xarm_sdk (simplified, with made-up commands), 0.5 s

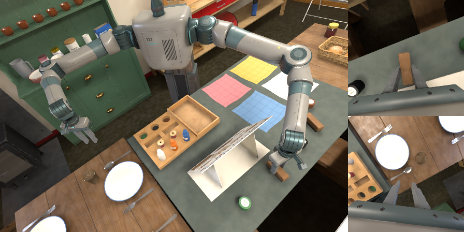R 604 -345 218, 1 0 -100, 19 -98 0, 41. L 565 600 37, 0 0 -100, 61 -79 0, 38. Base. Camera 1026 367 985, -60 -28 -75, -21 96 -19
right.set_servo_cartesian([603.8, -344.5, 218.4, 179.8, -0.3, 10.9])
right.set_gripper_position(270)
left.set_servo_cartesian([564.6, 600.3, 37.5, 180.0, 0.3, 37.4])
left.set_gripper_position(249)
base.move(0.0, 0.0, 0.0)

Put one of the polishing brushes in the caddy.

right.set_servo_cartesian([603.9, -344.4, 218.4, 179.9, -0.3, 10.9])
left.set_servo_cartesian([564.7, 600.5, 54.5, 180.0, 0.4, 37.4])
left.set_gripper_position(209)
